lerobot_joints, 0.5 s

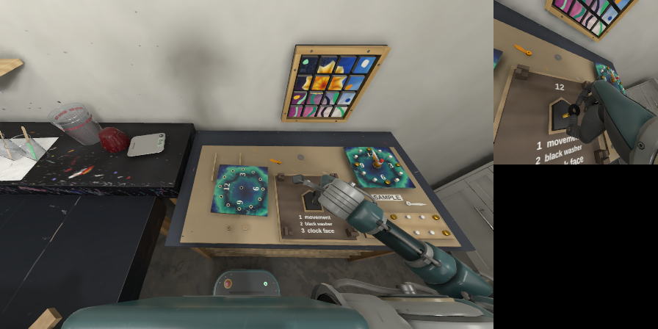R joints -2 59 -21 140 16 -93 77, 383 -257 896, 1 0 -100, 87 -50 1, 12, tips 17 28 107, 18 64 108, 7 45 63, -11 43 56, -22 42 51. Torso joints 729. Base. Head 0 54. Camera 125 -4 1441, 59 0 -81, 0 -100 0
{"j1.pos": -2.0, "j2.pos": 58.7, "j3.pos": -21.1, "j4.pos": 139.6, "j5.pos": 15.6, "j6.pos": -92.9, "j7.pos": 77.2, "grip.pos": 12, "thumb_x.pos": 17.4, "thumb_y.pos": 28.0, "thumb_z.pos": 106.9, "index_x.pos": 18.0, "index_y.pos": 64.4, "index_z.pos": 108.0, "middle_x.pos": 6.5, "middle_y.pos": 44.9, "middle_z.pos": 62.7, "ring_x.pos": -10.6, "ring_y.pos": 42.5, "ring_z.pos": 56.0, "little_x.pos": -22.2, "little_y.pos": 42.0, "little_z.pos": 50.6, "t1.pos": 729.4, "forward.pos": 0.0, "left.pos": 0.0, "turn_left.pos": 0.0, "pan.pos": 0.1, "tilt.pos": 54.0}

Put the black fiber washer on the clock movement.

{"j1.pos": -4.1, "j2.pos": 60.6, "j3.pos": -18.0, "j4.pos": 138.9, "j5.pos": 19.7, "j6.pos": -90.1, "j7.pos": 77.5, "grip.pos": 0, "thumb_x.pos": 17.3, "thumb_y.pos": 31.7, "thumb_z.pos": 105.0, "index_x.pos": 18.8, "index_y.pos": 58.8, "index_z.pos": 105.8, "middle_x.pos": 6.5, "middle_y.pos": 44.9, "middle_z.pos": 62.6, "ring_x.pos": -10.8, "ring_y.pos": 42.7, "ring_z.pos": 55.9, "little_x.pos": -21.5, "little_y.pos": 41.1, "little_z.pos": 51.2, "t1.pos": 729.4, "forward.pos": 0.0, "left.pos": 0.0, "turn_left.pos": 0.0, "pan.pos": 0.1, "tilt.pos": 53.9}
